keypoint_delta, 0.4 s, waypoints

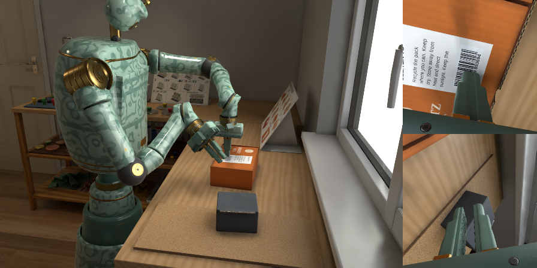R 71 462 1099, 63 60 -49, 62 -77 -16, 11. L 106 511 1264, 0 100 0, -97 0 24, 0. Base. Camera 610, 0 32 95, 100 -1 0

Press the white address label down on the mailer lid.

R500500500 L500480500 B500500500
